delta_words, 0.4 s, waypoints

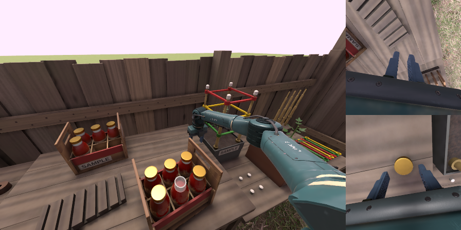R 146 515 549, 0 100 0, 94 0 33, 64. L -429 284 128, 0 100 0, -34 0 -94, 20. Base. Camera 564, 0 50 86, 100 0 0

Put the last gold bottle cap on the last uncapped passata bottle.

R down 36 tipaway 0 close 3 L right 1 cw 1 B500500500
